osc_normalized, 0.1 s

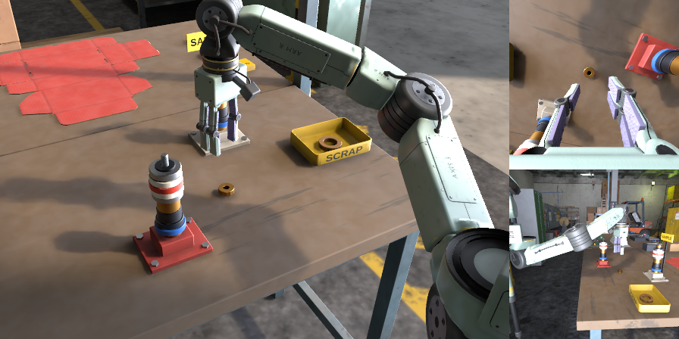R 764 -132 148, 0 0 -100, 10 99 0, 48. Camera 214 524 687, 47 -66 -58, -80 -60 2

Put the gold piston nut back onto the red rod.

[0.004, -0.023, -0.132, 0.000, 0.000, 0.000, 0.21]
